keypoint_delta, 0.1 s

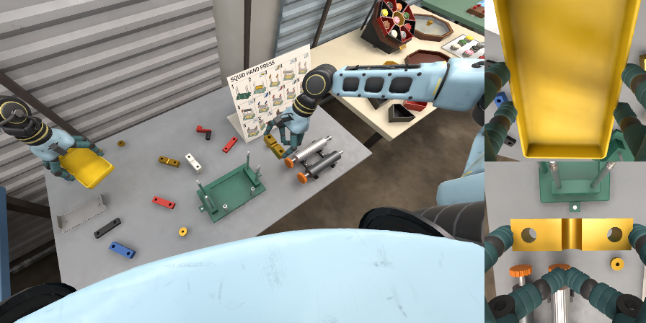R 126 508 336, -27 95 -17, -53 0 85, 83, tips 19 -45 131, 19 55 131, -19 5 125, -19 -5 125. L -500 508 267, 0 100 -1, 55 0 84, 83, tips 19 50 132, 19 -49 132, -19 -49 132, -19 50 132. Base. Camera 740, 0 88 47, 100 0 0

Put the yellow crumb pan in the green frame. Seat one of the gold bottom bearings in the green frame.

R501498498491500514507500488t500531494i500449492m500484489r500516489 L500499498493500488509500513t500473498i500544493m500544493r500456493 B505496511
